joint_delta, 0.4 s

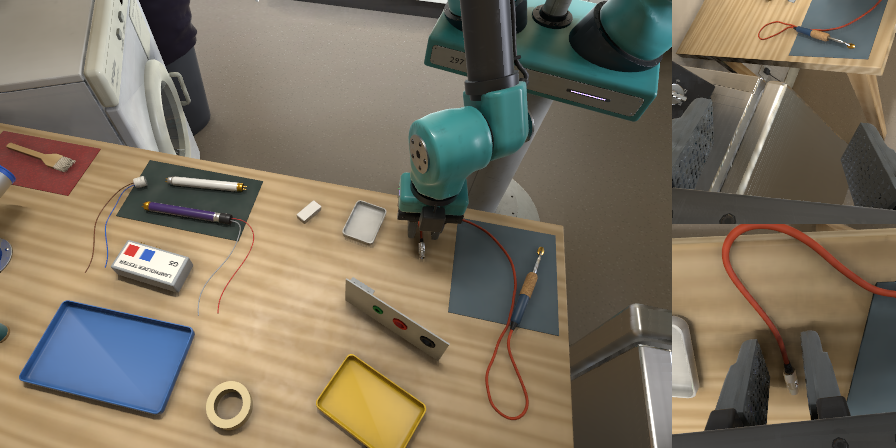R joints -16 51 103 -33 37 25, 635 -90 25, 0 0 -100, -33 94 1, 27. L joints 25 14 126 88 39 -9, 483 303 206, 70 -55 -45, -69 -38 -62, 94. Camera 1039 -56 628, -49 -23 -84, -41 91 -1

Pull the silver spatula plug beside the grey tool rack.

R506511505485485511500
